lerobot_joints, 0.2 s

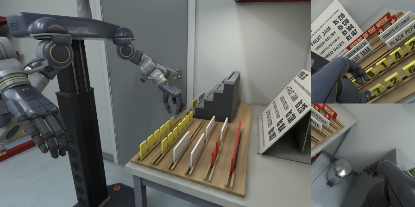R joints 105 45 -52 121 65 -101 -10, 321 -423 175, 0 0 -100, 100 0 0, 96, tips 15 -12 123, 21 106 124, 4 106 125, -13 107 122, -28 104 102. L joints 43 58 -96 125 19 -92 74, 421 94 98, 8 0 -100, -100 1 -8, 20, tips 15 -29 124, 24 -65 125, 6 -64 125, -10 -41 66, -21 -39 60. Torso joints 615. Base. Camera 729 -638 378, -46 84 -29, 88 47 -3
{"right_j1.pos": 104.8, "right_j2.pos": 45.0, "right_j3.pos": -52.3, "right_j4.pos": 121.3, "right_j5.pos": 65.0, "right_j6.pos": -101.3, "right_j7.pos": -10.3, "right_grip.pos": 100, "right_thumb_x.pos": 15.0, "right_thumb_y.pos": -12.0, "right_thumb_z.pos": 123.1, "right_index_x.pos": 21.1, "right_index_y.pos": 105.7, "right_index_z.pos": 124.2, "right_middle_x.pos": 4.0, "right_middle_y.pos": 106.3, "right_middle_z.pos": 125.3, "right_ring_x.pos": -12.5, "right_ring_y.pos": 106.7, "right_ring_z.pos": 121.6, "right_little_x.pos": -28.1, "right_little_y.pos": 104.4, "right_little_z.pos": 102.2, "left_j1.pos": 43.4, "left_j2.pos": 58.3, "left_j3.pos": -96.5, "left_j4.pos": 124.5, "left_j5.pos": 19.1, "left_j6.pos": -92.1, "left_j7.pos": 73.6, "left_grip.pos": 21, "left_thumb_x.pos": 14.6, "left_thumb_y.pos": -29.1, "left_thumb_z.pos": 124.1, "left_index_x.pos": 23.9, "left_index_y.pos": -64.5, "left_index_z.pos": 125.3, "left_middle_x.pos": 6.1, "left_middle_y.pos": -64.2, "left_middle_z.pos": 125.0, "left_ring_x.pos": -9.8, "left_ring_y.pos": -40.7, "left_ring_z.pos": 65.6, "left_little_x.pos": -21.5, "left_little_y.pos": -39.0, "left_little_z.pos": 59.7, "t1.pos": 615.4, "forward.pos": 0.0, "left.pos": 0.0, "turn_left.pos": 0.0}

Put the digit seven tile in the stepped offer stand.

{"right_j1.pos": 104.8, "right_j2.pos": 45.0, "right_j3.pos": -52.3, "right_j4.pos": 121.3, "right_j5.pos": 65.0, "right_j6.pos": -101.3, "right_j7.pos": -10.3, "right_grip.pos": 100, "right_thumb_x.pos": 14.9, "right_thumb_y.pos": -12.0, "right_thumb_z.pos": 123.1, "right_index_x.pos": 21.1, "right_index_y.pos": 105.6, "right_index_z.pos": 124.3, "right_middle_x.pos": 3.9, "right_middle_y.pos": 106.3, "right_middle_z.pos": 125.3, "right_ring_x.pos": -12.6, "right_ring_y.pos": 106.7, "right_ring_z.pos": 121.6, "right_little_x.pos": -28.2, "right_little_y.pos": 104.3, "right_little_z.pos": 102.2, "left_j1.pos": 41.0, "left_j2.pos": 57.3, "left_j3.pos": -96.7, "left_j4.pos": 122.9, "left_j5.pos": 18.2, "left_j6.pos": -92.6, "left_j7.pos": 74.5, "left_grip.pos": 21, "left_thumb_x.pos": 14.6, "left_thumb_y.pos": -29.0, "left_thumb_z.pos": 124.1, "left_index_x.pos": 23.9, "left_index_y.pos": -64.4, "left_index_z.pos": 125.3, "left_middle_x.pos": 6.1, "left_middle_y.pos": -63.9, "left_middle_z.pos": 125.0, "left_ring_x.pos": -9.8, "left_ring_y.pos": -40.3, "left_ring_z.pos": 65.0, "left_little_x.pos": -21.3, "left_little_y.pos": -39.0, "left_little_z.pos": 59.8, "t1.pos": 615.5, "forward.pos": 0.0, "left.pos": 0.0, "turn_left.pos": 0.0}
